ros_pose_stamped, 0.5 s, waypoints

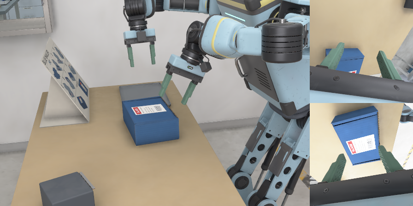R 476 -94 1033, -1 26 -97, -100 0 1, 70. L 453 223 1004, 46 0 -89, 89 1 46, 70. Base. Camera 809 1463 1487, -22 -91 -36, -97 25 -5
right_pose: {position: {x: 0.4764, y: -0.0943, z: 1.0326}, orientation: {x: -0.700, y: 0.702, z: 0.095, w: 0.090}}
right_gripper: {position: 0.0698}
left_pose: {position: {x: 0.4534, y: 0.2234, z: 1.0042}, orientation: {x: 0.685, y: 0.690, z: 0.167, w: 0.166}}
left_gripper: {position: 0.0703}
base: {forward: 0.0000, left: 0.0000, turn_left: 0.000}

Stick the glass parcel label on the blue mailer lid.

finished: true
